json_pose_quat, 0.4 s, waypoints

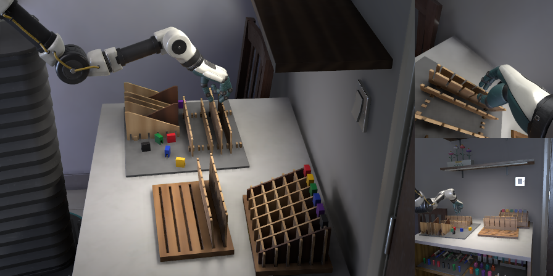R 626 -294 131, 5 -1 -100, 97 -23 5, 16, tips 14 32 124, 23 62 125, 6 62 125, -10 40 66, -21 39 60. Base. Camera 76 -1947 1067, 26 81 -53, 95 -31 -1
{"arm": {"position": [0.626, -0.294, 0.131], "rotation": [0.019, 0.783, 0.622, 0.016], "gripper": 0.016, "thumb": [0.014, 0.032, 0.124], "index": [0.023, 0.062, 0.125], "middle": [0.006, 0.062, 0.125], "ring": [-0.010, 0.040, 0.066], "little": [-0.021, 0.039, 0.060]}, "base": [0.000, 0.000, 0.000]}

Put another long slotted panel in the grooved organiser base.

{"arm": {"position": [0.625, -0.294, 0.097], "index": [0.023, 0.063, 0.125], "middle": [0.006, 0.063, 0.126], "little": [-0.022, 0.039, 0.059]}}
